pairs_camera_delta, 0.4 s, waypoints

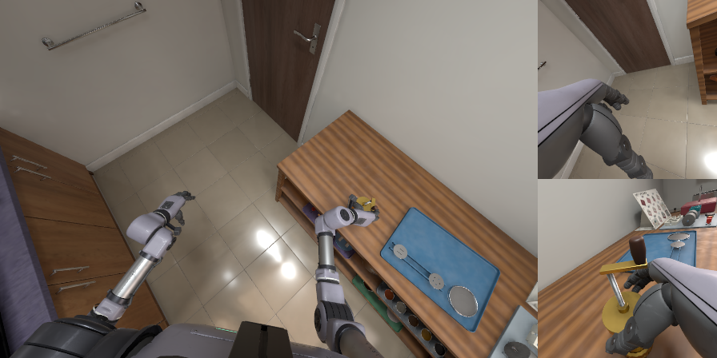R 424 116 797, 40 -34 85, 84 50 -20, 80, tips 14 -2 124, 25 92 125, 5 93 126, -12 42 58, -28 39 53. L -354 133 775, 0 36 93, -16 92 -36, 96, tips 15 12 123, 26 -105 124, 5 -106 125, -16 -106 122, -40 -102 103. Base. Camera 888, 0 -36 -93

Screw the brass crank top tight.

R: position x=+3 y=+0 z=-1 rotation rx=+0.4 ry=-15.9 rz=-40.1 grip=+2 thumb thumb_x=+1 thumb_y=+1 thumb_z=+0 index index_x=+0 index_y=+3 index_z=+0 middle middle_x=+0 middle_y=+2 middle_z=+0 ring ring_x=+0 ring_y=-1 ring_z=+8 little little_x=+0 little_y=-1 little_z=+6 | L: position x=+1 y=+1 z=+0
